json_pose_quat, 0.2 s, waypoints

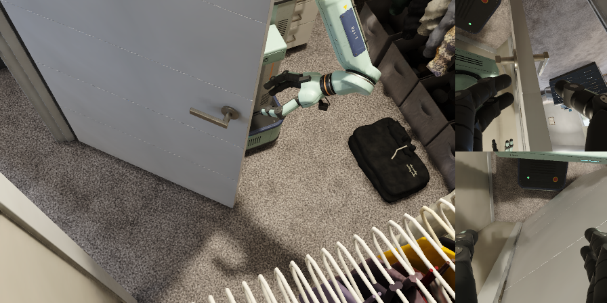R 401 -95 1221, 0 0 -100, 0 100 0, 152, tips 0 -92 177, 15 90 178, -15 90 178. L 69 503 1057, 65 -43 -63, 62 77 12, 63, tips 0 47 177, 15 -38 178, -15 -38 178. Camera 507 1095 2197, -20 -38 -90, -92 38 5
{"right": {"position": [0.401, -0.095, 1.221], "rotation": [0.000, -0.001, -1.000, -0.001], "gripper": 0.152, "thumb": [0.000, -0.092, 0.177], "index": [0.015, 0.090, 0.178], "middle": [-0.015, 0.090, 0.178]}, "left": {"position": [0.069, 0.503, 1.057], "rotation": [0.418, 0.324, 0.844, -0.092], "gripper": 0.063, "thumb": [0.000, 0.047, 0.177], "index": [0.015, -0.038, 0.178], "middle": [-0.015, -0.038, 0.178]}}

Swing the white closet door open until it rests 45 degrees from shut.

{"left": {"position": [0.053, 0.518, 1.057], "rotation": [0.421, 0.329, 0.840, -0.093], "gripper": 0.098, "thumb": [0.000, 0.065, 0.177], "index": [0.015, -0.058, 0.178], "middle": [-0.015, -0.058, 0.178]}}
